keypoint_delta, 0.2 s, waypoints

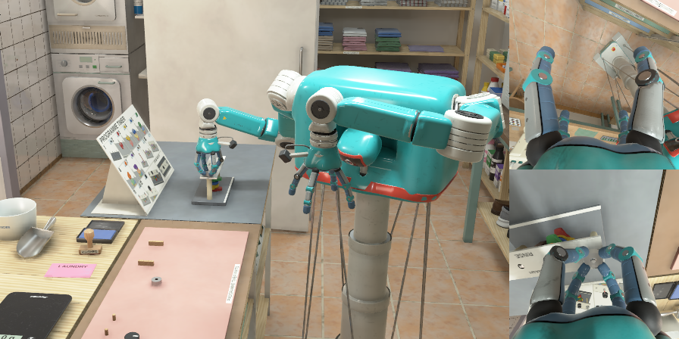R -153 783 2044, -1 100 1, -88 -1 -48, 23, tips 0 -19 122, 18 0 122, 0 17 122, -18 0 122. L 151 572 1333, 0 100 0, -86 0 51, 126, tips 0 73 123, 73 0 123, 0 -73 123, -73 0 123. Base. Camera 902, 0 35 93, 100 0 0

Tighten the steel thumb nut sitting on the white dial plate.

R500500500504500502495500498t500497500i503500500m500503500r497500500 L500500500500500500500500500 B500500500
